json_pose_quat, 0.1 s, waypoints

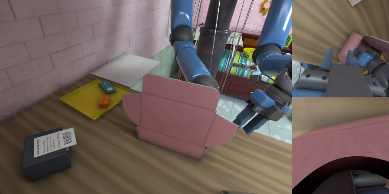R 538 -5 821, 0 0 -100, -1 -100 0, 44. L 528 141 930, 15 -36 -92, 33 -86 38, 40. Base. Camera 992 -31 1300, -77 -26 -58, -35 93 5
{"right": {"position": [0.538, -0.005, 0.821], "rotation": [0.001, 1.000, -0.007, 0.000], "gripper": 0.044}, "left": {"position": [0.528, 0.141, 0.930], "rotation": [0.192, 0.964, 0.180, 0.040], "gripper": 0.040}, "base": [0.000, 0.000, 0.000]}

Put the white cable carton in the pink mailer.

{"right": {"position": [0.539, -0.004, 0.820], "rotation": [0.000, 1.000, -0.007, 0.001], "gripper": 0.051}, "left": {"position": [0.529, 0.141, 0.929]}, "base": [0.000, 0.000, -0.001]}
